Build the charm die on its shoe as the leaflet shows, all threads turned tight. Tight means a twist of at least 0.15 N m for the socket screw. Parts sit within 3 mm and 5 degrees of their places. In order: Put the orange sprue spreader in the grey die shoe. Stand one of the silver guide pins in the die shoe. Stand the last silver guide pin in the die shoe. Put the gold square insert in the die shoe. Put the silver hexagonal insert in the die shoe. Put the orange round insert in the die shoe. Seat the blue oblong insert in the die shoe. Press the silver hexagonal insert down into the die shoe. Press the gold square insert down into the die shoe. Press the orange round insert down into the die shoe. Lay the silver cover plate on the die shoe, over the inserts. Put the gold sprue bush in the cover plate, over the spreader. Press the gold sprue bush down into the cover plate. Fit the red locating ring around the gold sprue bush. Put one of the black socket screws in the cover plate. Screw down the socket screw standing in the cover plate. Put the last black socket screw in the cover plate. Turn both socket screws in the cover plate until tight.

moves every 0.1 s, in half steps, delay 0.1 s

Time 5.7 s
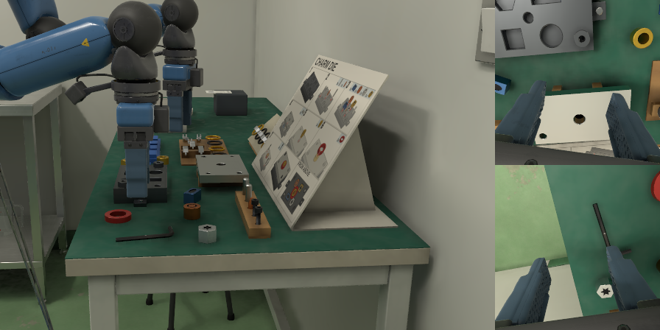C515 R463567457500600500488500599052e386526474 L465563550500600500516500599057e393519573

R575512566500500500492 L427528575500518500494
R575512566 L424524575503518500500
R575512566501500498492 L425524574503516500493
R574512565 L427524575500516500500
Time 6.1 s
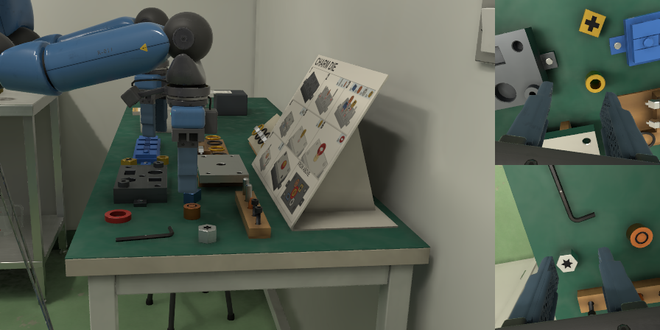C515 R478570470499600500488500599043e399522476 L451569564500600500527500596051e374525581

R574512565501500498493 L428522573500516500497
R574512565 L440518560502514501500
R571512563501500498496 L458512543502510501500
R557510550 L479506522
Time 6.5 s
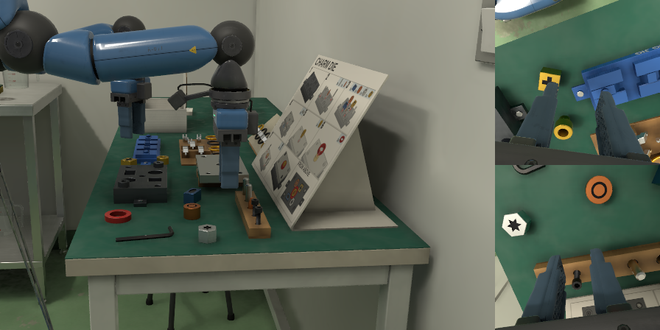C515 R496573487500600500488500599024e415515480 L434574581500600500539500592041e356527585

R544506535 L494502505
R522502517 L500500500
R506500505
hold
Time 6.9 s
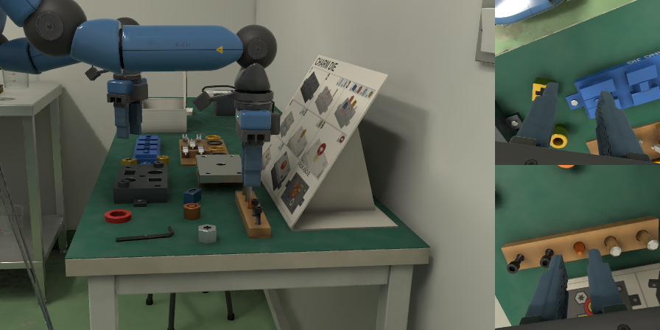C515 R504575494500600500488500599024e425509484 L433575583500600500540500592041e353527585

hold
hold
L500500500
R502508501
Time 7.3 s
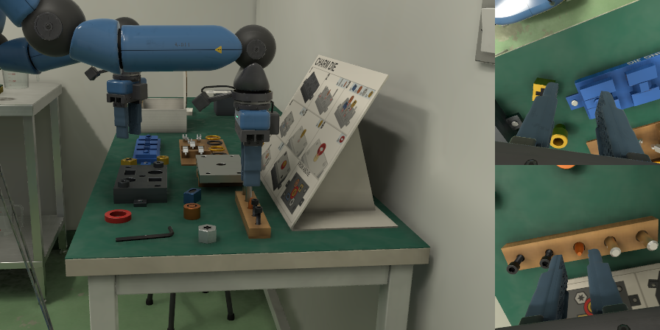C515 R504575494500600500488500599024e424509484 L433574583500600500540500592041e353527585

R503522502
R503534502
R502544501
R502540501
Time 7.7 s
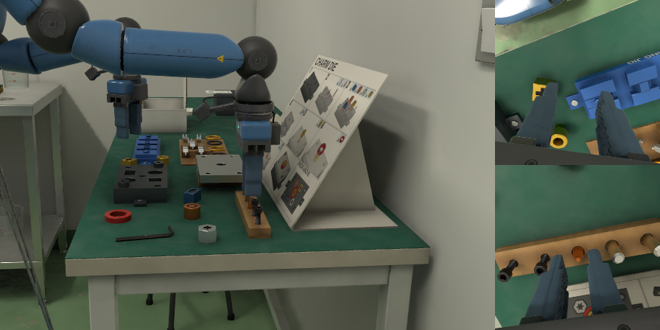C515 R504580494500600500488500599024e426508484 L433575582500600500540500592041e353527585

R502528501
R500516500
hold
hold
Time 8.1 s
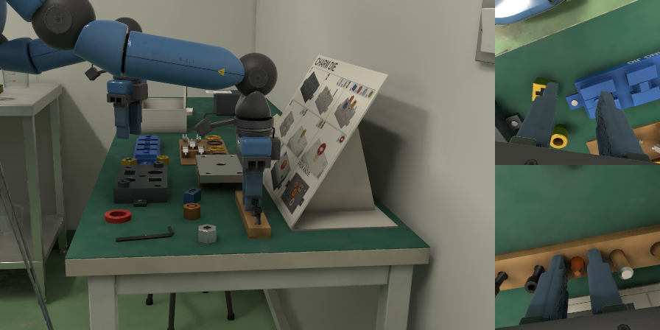C515 R504586494500600500488500599024e428506485 L433575582500600500540500592041e353527585

R500498500500500500476
hold
hold
hold
hold
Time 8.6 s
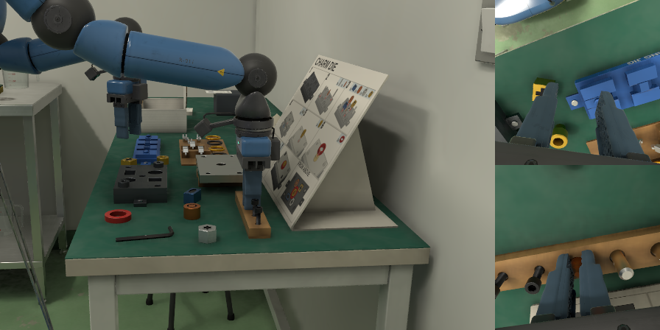C515 R504586494500600500488500599011e428506485 L433575582500600500540500592041e353527585

hold
R500496500
R500476500
R496456502
R476442515
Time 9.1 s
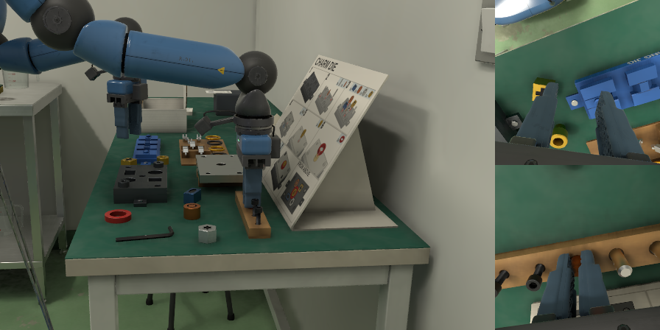C515 R504585494500600500488500599010e427507485 L433575582500600500540500592041e353527585

R455440531
R432462544
R418486553
R413498557
